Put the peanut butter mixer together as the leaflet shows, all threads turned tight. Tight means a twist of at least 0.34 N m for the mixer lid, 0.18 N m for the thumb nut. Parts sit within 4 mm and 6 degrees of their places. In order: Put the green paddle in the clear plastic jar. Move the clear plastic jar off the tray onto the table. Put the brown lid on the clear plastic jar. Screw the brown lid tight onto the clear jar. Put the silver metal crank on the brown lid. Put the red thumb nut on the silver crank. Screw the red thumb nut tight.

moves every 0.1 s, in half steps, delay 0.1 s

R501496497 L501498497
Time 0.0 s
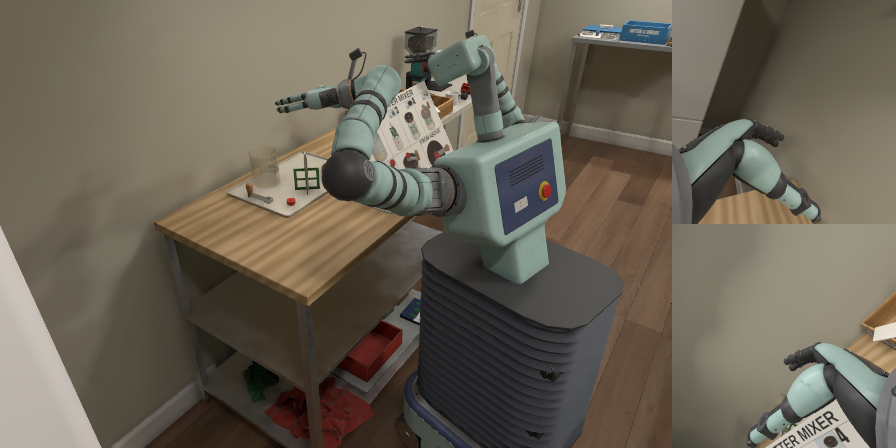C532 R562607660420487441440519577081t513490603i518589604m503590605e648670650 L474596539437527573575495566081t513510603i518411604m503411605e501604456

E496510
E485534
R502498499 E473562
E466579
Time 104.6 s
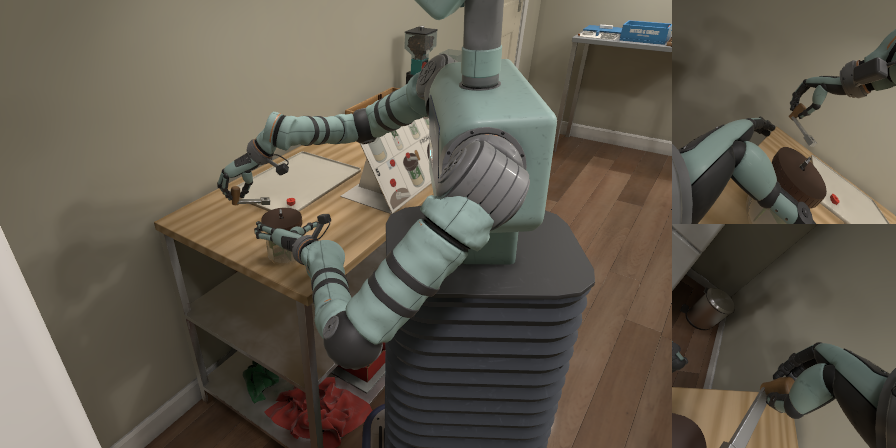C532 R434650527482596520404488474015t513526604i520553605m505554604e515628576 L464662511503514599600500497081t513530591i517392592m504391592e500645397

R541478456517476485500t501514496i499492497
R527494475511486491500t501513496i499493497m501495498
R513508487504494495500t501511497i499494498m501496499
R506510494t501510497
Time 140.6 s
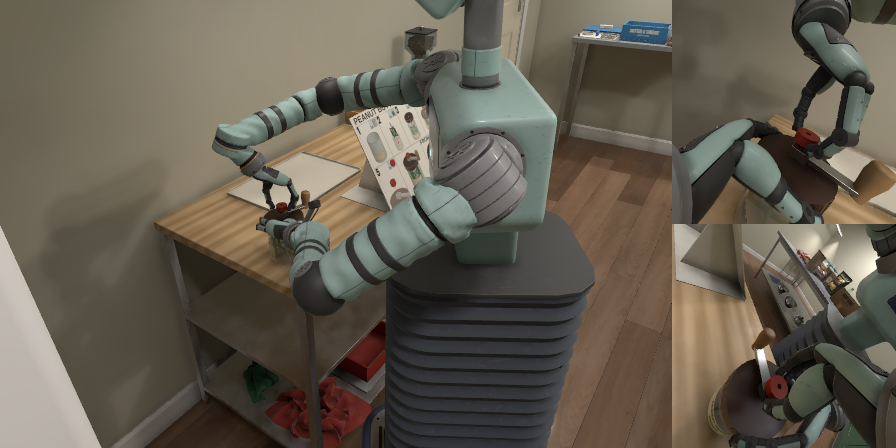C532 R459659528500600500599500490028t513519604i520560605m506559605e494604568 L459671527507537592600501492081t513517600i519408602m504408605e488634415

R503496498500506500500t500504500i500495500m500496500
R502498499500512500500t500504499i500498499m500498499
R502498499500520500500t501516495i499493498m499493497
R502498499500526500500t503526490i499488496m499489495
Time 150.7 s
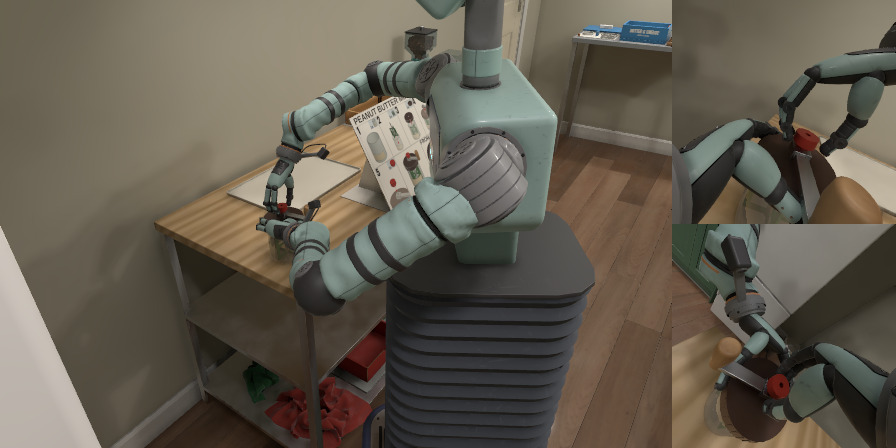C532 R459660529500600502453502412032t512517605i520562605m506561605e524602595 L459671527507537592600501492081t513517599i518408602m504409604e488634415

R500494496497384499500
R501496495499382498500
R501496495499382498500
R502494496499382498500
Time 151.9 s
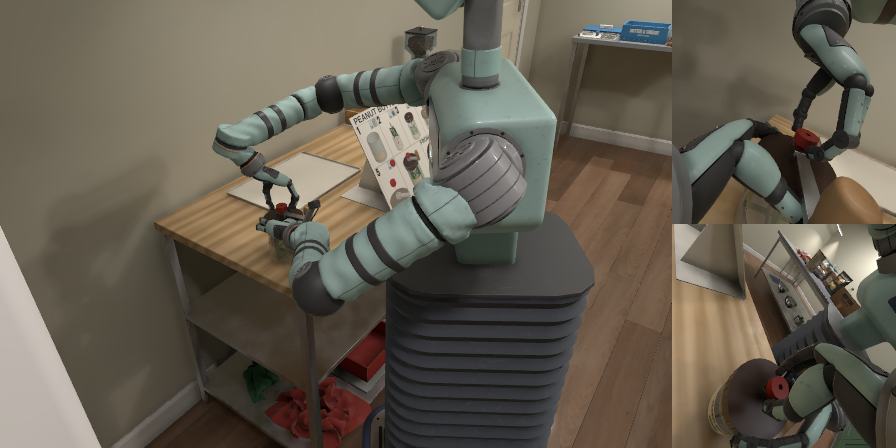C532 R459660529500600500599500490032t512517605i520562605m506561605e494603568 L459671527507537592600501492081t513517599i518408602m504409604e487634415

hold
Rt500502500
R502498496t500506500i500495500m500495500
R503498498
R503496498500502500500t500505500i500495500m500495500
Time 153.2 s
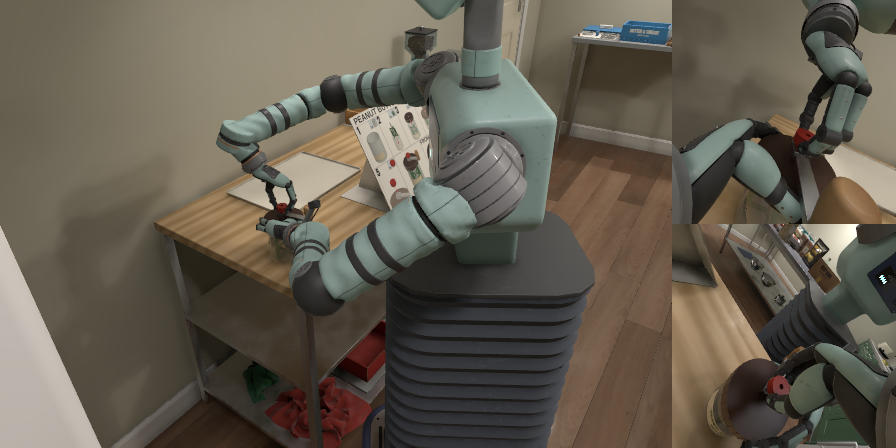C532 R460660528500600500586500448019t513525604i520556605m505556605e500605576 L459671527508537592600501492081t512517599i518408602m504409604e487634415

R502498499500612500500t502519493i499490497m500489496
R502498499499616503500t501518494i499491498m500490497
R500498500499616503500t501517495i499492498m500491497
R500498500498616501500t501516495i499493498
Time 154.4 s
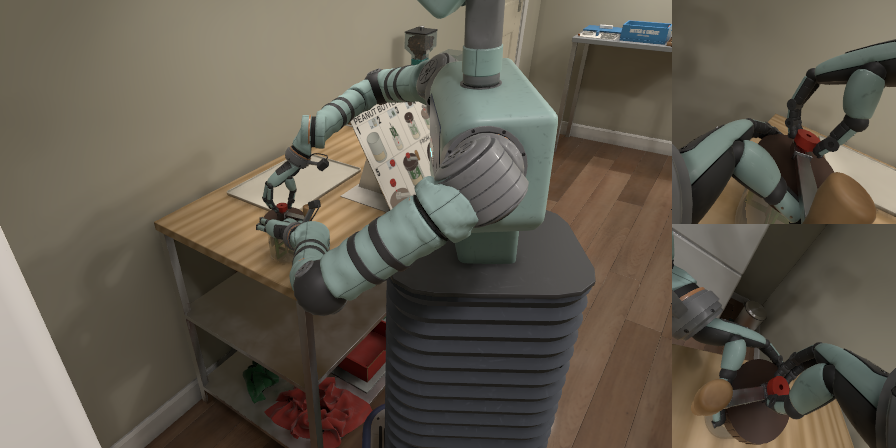C532 R460660529501600500401501483020t512524604i520555605m505556605e525609593 L459671527507537592600501492081t512517600i518408602m504409604e488634415

R499498498503616501500t502518494m500490496
R499496498505582501500
R499496498505534501500
Rm499491496
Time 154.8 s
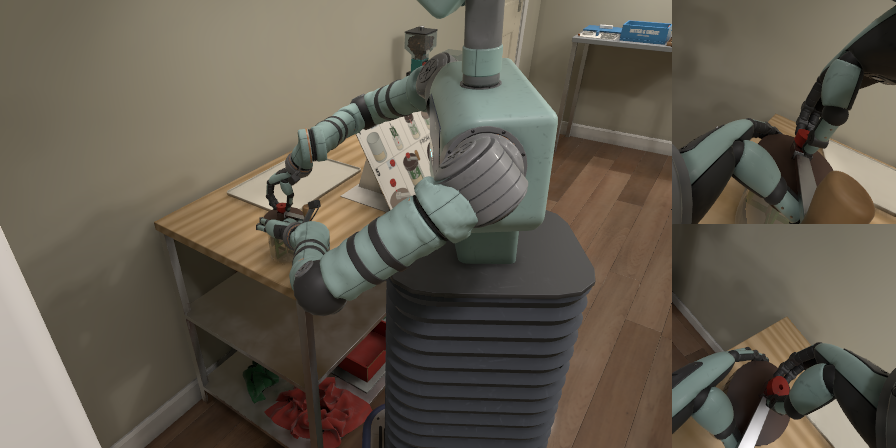C532 R460660529500600499419500558019t512524604i520555605m506556605e514621581 L459671527508537593600501492081t513517600i518408602m504409604e488634415

hold
hold
hold
Rt502514496i499495499m500493498
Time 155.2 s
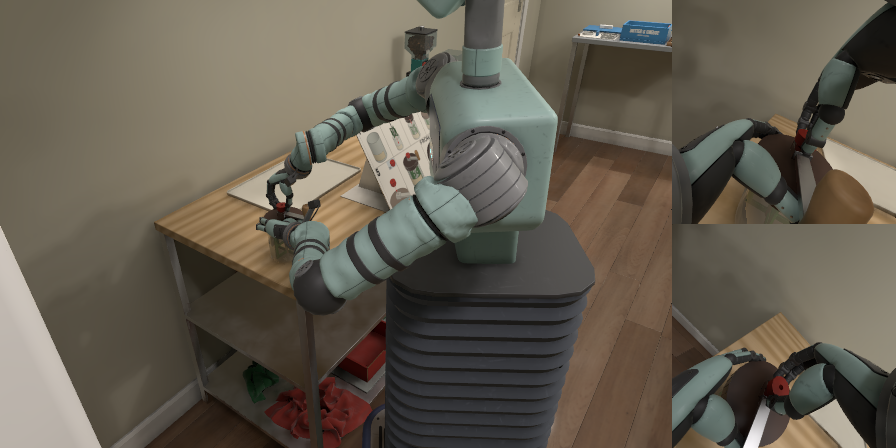C532 R460660529500600500421500561019t512523604i520555605m505556605e514621580 L459671527507537592600501492081t513517600i518408602m504409604e488634415

R502498499502496499500t501505499i499498500m500497499
R502498499500490500500t500499500i500501500m500501500
R502496499500484500500t500499500m500501500
R502496499502478499500t500499500i500502500m500502500
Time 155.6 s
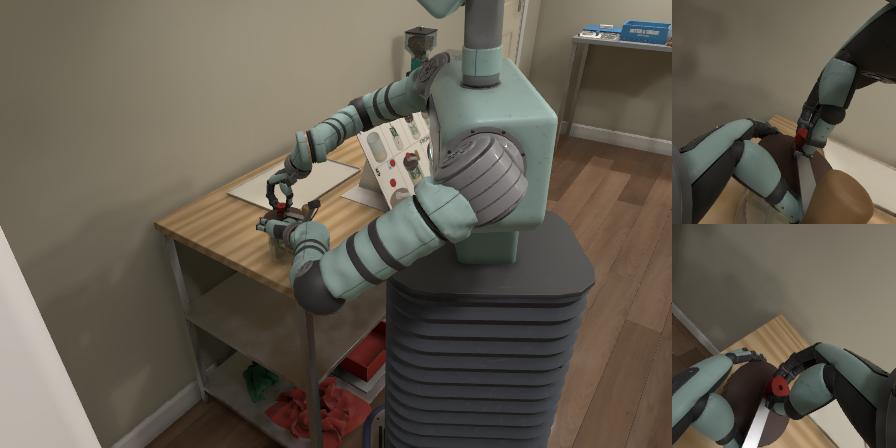C532 R460660529500600500418500557022t512521604i520556605m506557605e515621581 L459671527507537592600501492081t513517600i518408602m504409604e488634415

R502498499502466499500t500499500i500502500m500502500
R502498499500438500500t500497500i500504500m500504500
R502498499500410500500t500496500m500503500
R502498499499392498500
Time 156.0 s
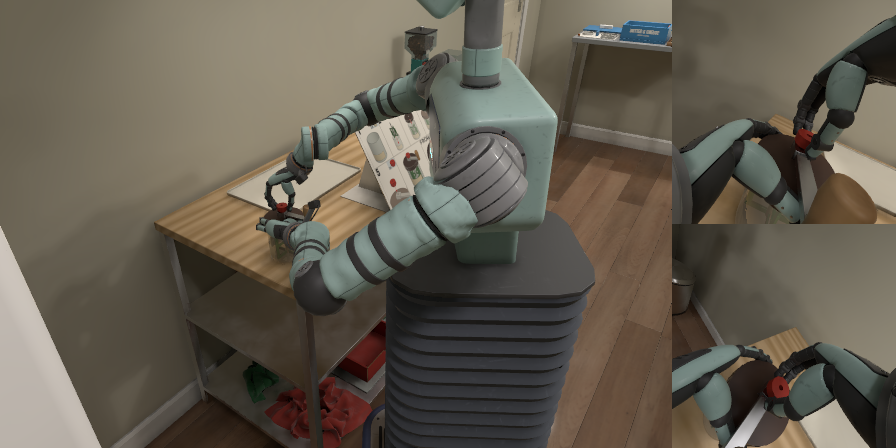C532 R460660529501600501403500524028t512519604i520559605m506560605e522615589 L459671527507537593600501492081t513517600i518408602m504409604e488634415

R502496499499384498500
R502496499498386501500i500501500
R501496497497390499500
R497494499497394499500i500501500
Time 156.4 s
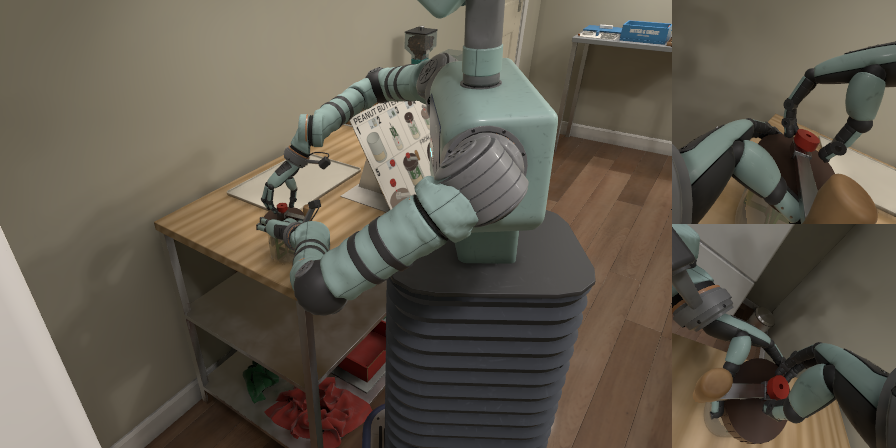C532 R460661529501600502418502443032t512517604i520561605m506561605e526602596 L459671527507537592600501492081t512517600i518408602m504409604e488634415

R497494499497396499500t501500500 Lt501494502m499509501
R498494497497390499500
R500494496497384499500m500501500
R501494495499382498500
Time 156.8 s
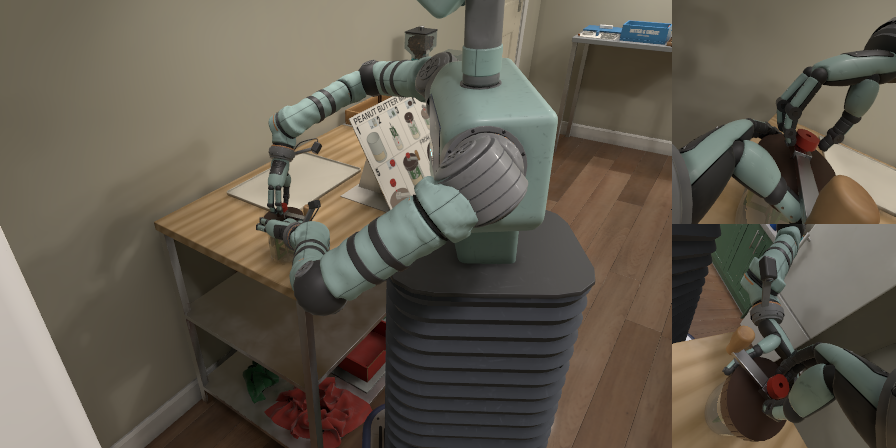C532 R460660529500600501475501403032t513517604i520561605m506561605e521602593 L459671527507537592600501492081t513517600i518408602m504409604e488634415

R502496496500382500500
R502496496500382500500
R502496496502382499500
R502496496503382498500
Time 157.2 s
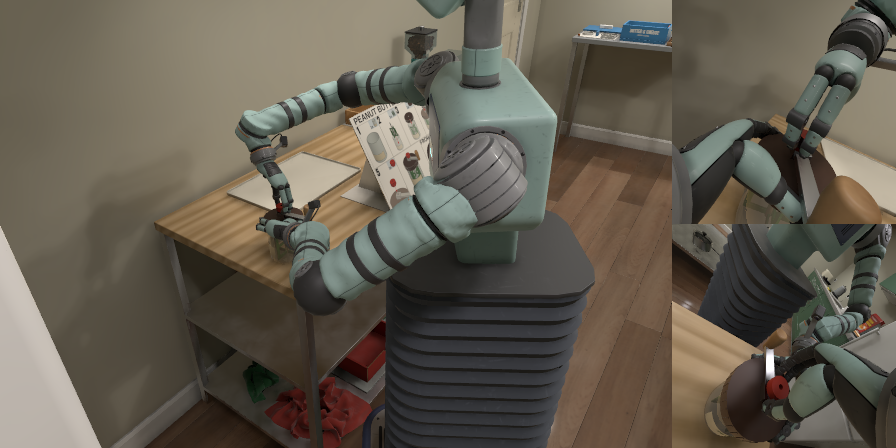C532 R460660529499600499567500426033t513517604i520561605m506562605e502605578 L459671527507537592600501492081t513517600i518408602m504409604e488634415

R503496498504382500500
R502496499503412501500
R500496500502462499500
R502496499502490499500
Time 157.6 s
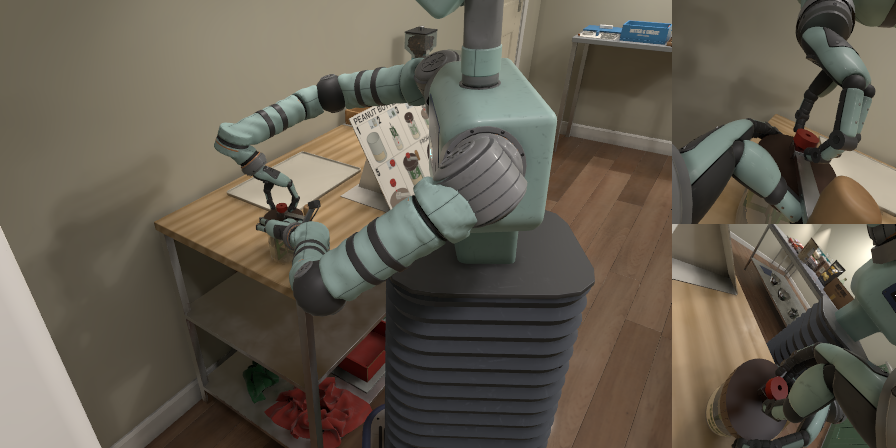C532 R460660528500600499599500486033t513517604i520561605m506562605e494603569 L459671527507537593600501492081t513517600i518408602m504409604e488634415

hold
R502498499
Rt500501500m500499500
Rt500505500i500495500m500495500
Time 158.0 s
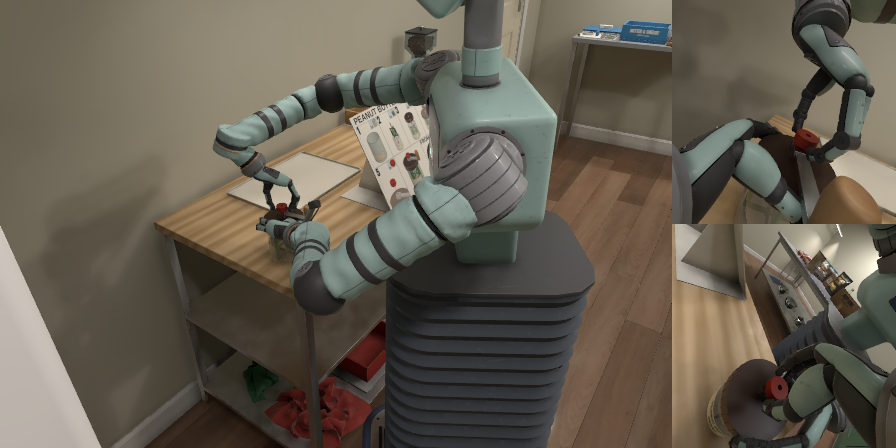C532 R460660528500600500600500490033t513517604i520561605m506562605e493602568 L459671527507537592600501492081t513517600i518408602m504409604e488634415

R502496499501502502500
Rt500505500i500495500m500495500
R502498499500504500500t500504500i500496500m500495500
R502498499500510500500t500506499i499497500m500497499
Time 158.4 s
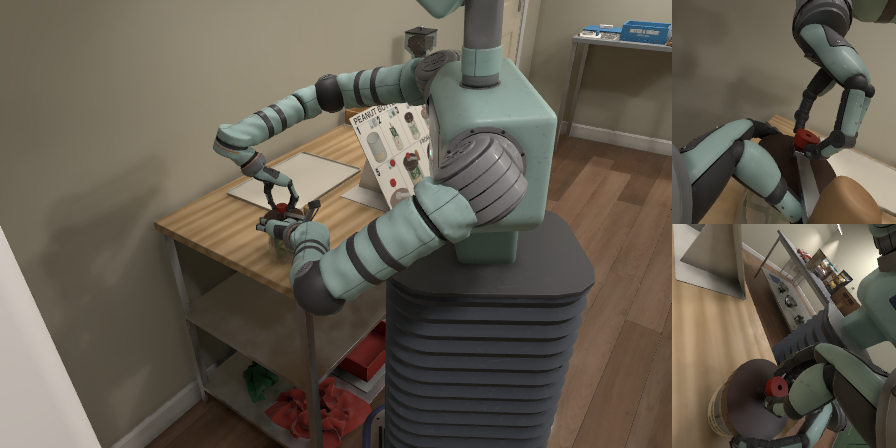C532 R460660528500600500599500488023t513521605i521556605m506557606e494602568 L459671527507537592600501492081t513517600i518408602m504409604e488634415

R502498499500516500500t501515495i498493498m499494497
R502498499500522500500t502524491i498489496m499490495
R502498499500528500500t503521493
R502498499500548500500t503521493i499488496m500489496
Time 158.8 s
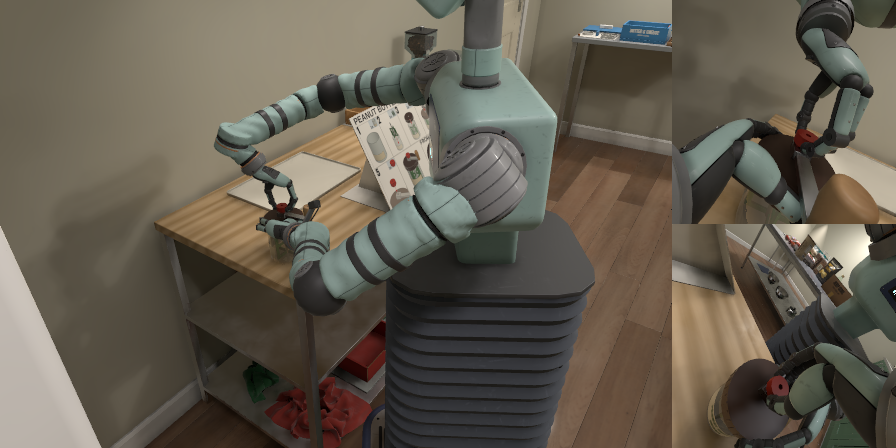C532 R459660529500600500597500475019t512524604i520556605m505556605e495603570 L459671527507537593600501492081t513517600i518408602m504409604e488634415

R502498499500576500500
R502498499500598500500i498489497m500490497
R502498499499610503500
R502498499499616503500t503520493i498490497
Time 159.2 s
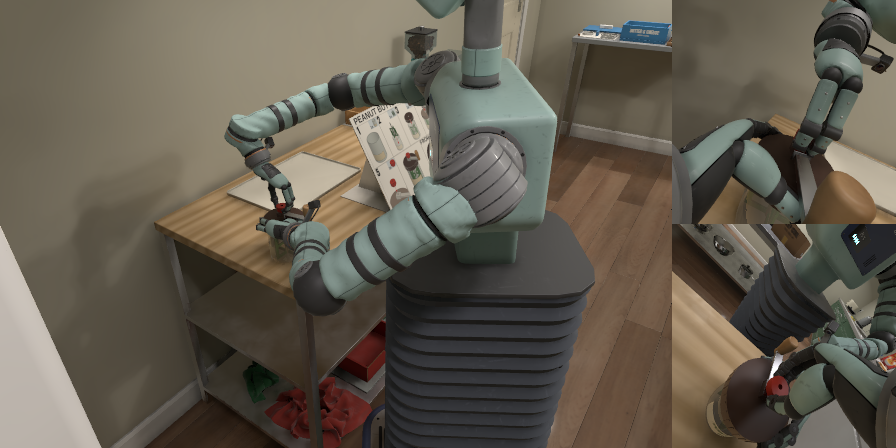C532 R459660528500600501565501424019t512523604i520555605m506555605e502605578 L459671527508537592600501492081t513517600i518408602m504409604e488634415

R502498499498616501500t503518494m499491497
R502498499498616501500t503517495i498491498m499492497
R500498500499618503500
R502498499499614503500t503516495m500493497
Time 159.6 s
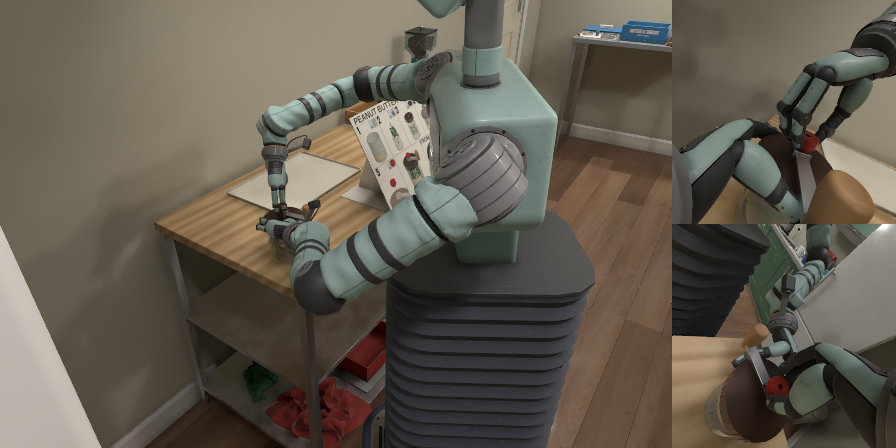C532 R459660529500600502472502404019t513523604i520556605m505555605e521603593 L459671527507537592600501492081t513517600i518408602m504408604e488634415

R503498498498606501500t502515495i499491497
R504500495498602501500t501514496m500494498e526518508 Lt499494501m500509501
R502500496498606501500
R499498498499612503500t502515496i499492498
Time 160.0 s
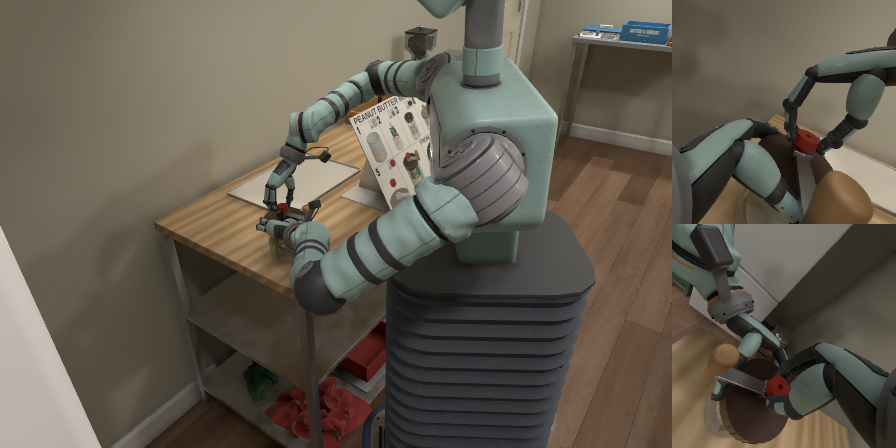C532 R460660529501600501412501453020t512523604i520555605m505555605e527605595 L460671527507537592600501492081t512517599i518408602m504409604e488634415

R499498498501616502500m500493498
R499498498501618502500
R499498498501618502500
R501496497504604502500
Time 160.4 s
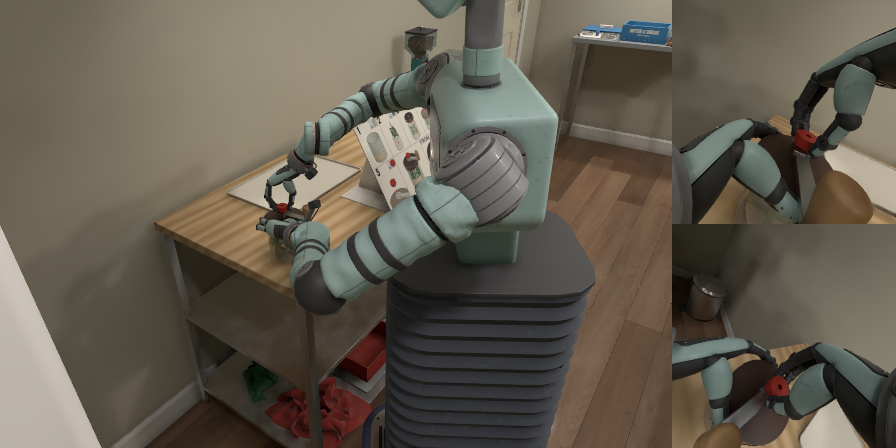C532 R460660529501600499404501528020t512523604i520555605m505555605e521615589 L459671527507537592600501492081t512517599i518408602m504409604e488634415

R501496497505558501500
Rt503514496i498493498m500495498
R502498499503502501500
Rt503513497i499494498
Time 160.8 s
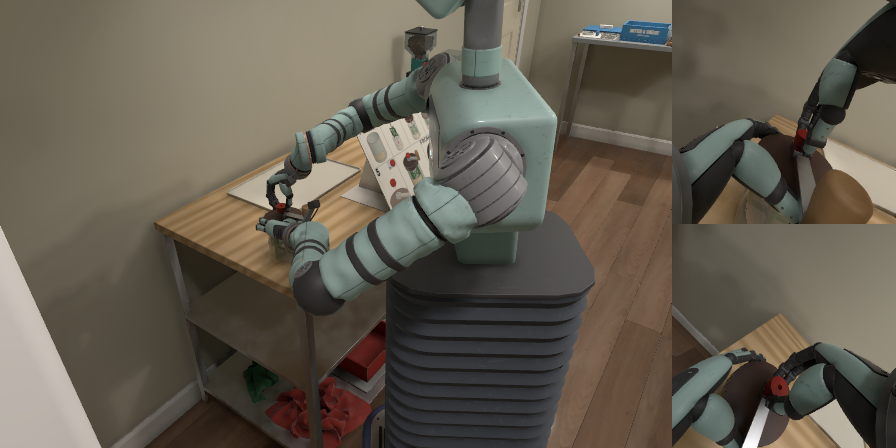C532 R460660529499600501420499561020t512523604i520555605m506555605e514622580 L459671527508537592600501492081t513517599i518408602m504409604e488634415

hold
Rt503514496i499493498
Rt502509498i499496499m500496499
Rt500502500i500499500m500499500
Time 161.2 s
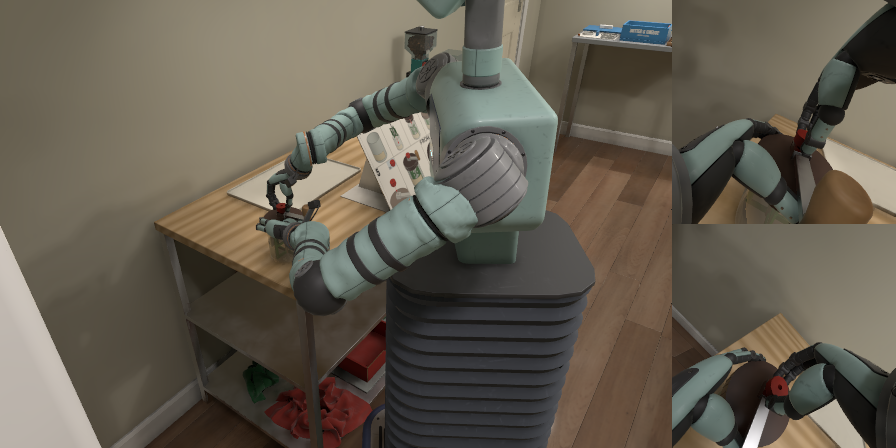C532 R460660529499600501420499561020t512522604i520555605m506555605e514622580 L459671527507537592600501492081t513517599i518408602m504409604e488634415

R502498499500498500500t500499500i500501500m500501500
R502498499500490500500t500499500i500502500m500502500
R502498499500484500500t500499500i500502500m500502500
R502496499500476500500t500498500i500503500m500503500
